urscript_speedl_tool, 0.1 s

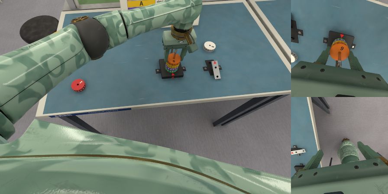R 472 356 118, 0 100 0, 35 0 -94, 110. L 120 458 404, 1 100 -1, -99 1 -10, 56. Base. Head 12 64. Camera 543, 0 90 43, 100 0 0

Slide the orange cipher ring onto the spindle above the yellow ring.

speedl(in_tool([0.000, 0.000, 0.000, 0.00, 0.00, 0.00]), a=5) # right
rq_move(0) # right
speedl(in_tool([0.000, -0.008, 0.009, -0.03, 0.00, 0.00]), a=5) # left
rq_move(93) # left
set_base([0.000, 0.000, 0.00])
set_head([0.00, 0.00])
